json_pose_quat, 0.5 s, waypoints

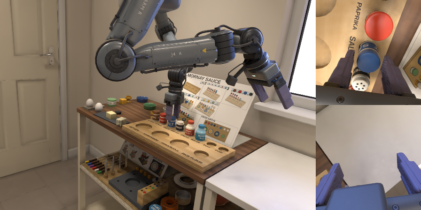R 372 -262 294, 61 -4 -79, 5 -100 9, 94. L 195 189 78, 0 0 -100, 81 59 0, 47. Base. Camera -137 -888 453, 22 94 -27, 98 -20 9
{"right": {"position": [0.372, -0.262, 0.294], "rotation": [0.032, 0.945, 0.038, 0.322], "gripper": 0.094}, "left": {"position": [0.195, 0.189, 0.078], "rotation": [0.003, 0.452, 0.892, -0.001], "gripper": 0.047}, "base": [0.000, 0.000, 0.000]}

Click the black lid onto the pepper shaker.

{"left": {"position": [0.189, 0.195, 0.100]}}
